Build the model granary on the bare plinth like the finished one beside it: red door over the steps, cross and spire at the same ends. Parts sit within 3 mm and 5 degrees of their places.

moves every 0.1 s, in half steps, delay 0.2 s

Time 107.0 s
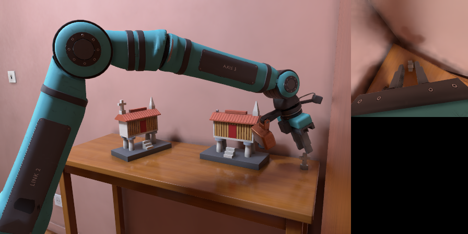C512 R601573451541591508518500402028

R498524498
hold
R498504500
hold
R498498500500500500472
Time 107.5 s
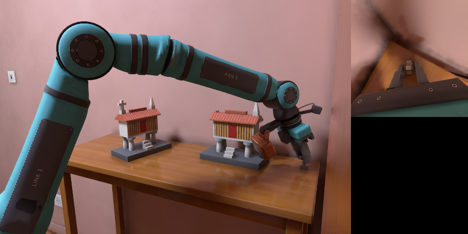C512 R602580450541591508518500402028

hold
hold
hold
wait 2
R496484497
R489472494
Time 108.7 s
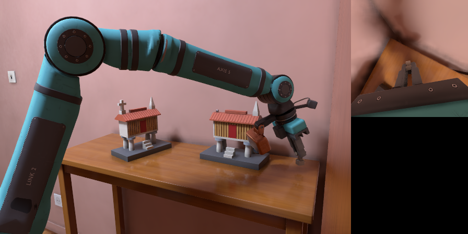C512 R595574448542591507517500401011

R373482452500520500500
R374484456500522502500
R377484462500520502500
R379478471500520502500
R382474480500520502500
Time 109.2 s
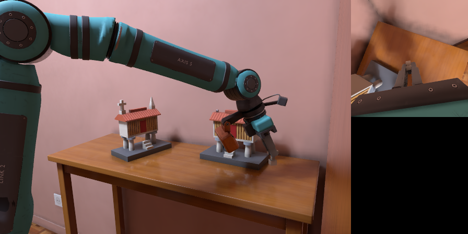C512 R569570439543590502504500400011

R383466492500520500500
R387460503500518500500
R390454514500518500500
R392450524500518502500
R396446535502520502500
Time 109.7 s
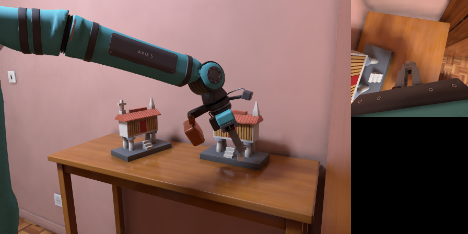C512 R544564436543590495489500401011

R400442544502520502500
R402436553502520500500
R403432559500520500500
R409434562500520500500
R419436564500520500500
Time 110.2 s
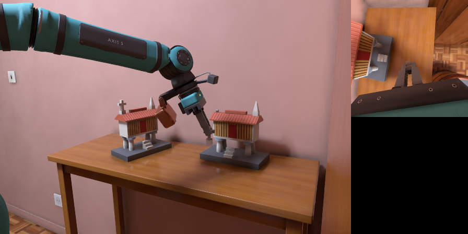C512 R523552445541591490475500403011

R437440565500518502500
R453444564500516502500
R473450566502514502500
R489456567502512500500
R510462567500512500500
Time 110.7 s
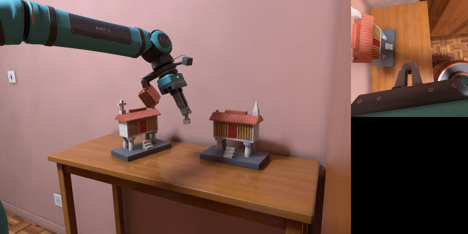C512 R508539458539591483462500408011

R530466567500514500500
R553474565500516500500
R571478564500516500500
R587484565500516498500
R599488568500516498500
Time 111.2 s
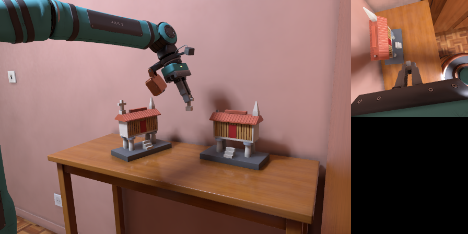C512 R513532473537591480452500412011

R601492566500514498500
R596498563500510500500
R576504549500506498500
R551510532
R524512515
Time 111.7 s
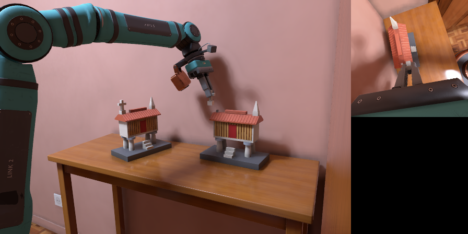C512 R534531488534591476443500418011

R507512503
R500510500500500500500
R498506498
hold
hold
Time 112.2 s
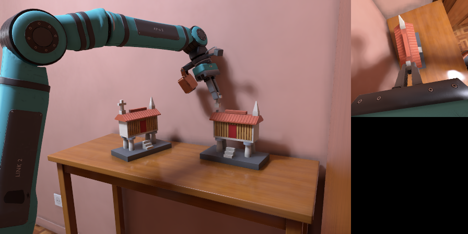C512 R539534491535591476443500418011

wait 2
R498504500502502502500
R496510499503502505500
R498516500
R498518498
R498516498
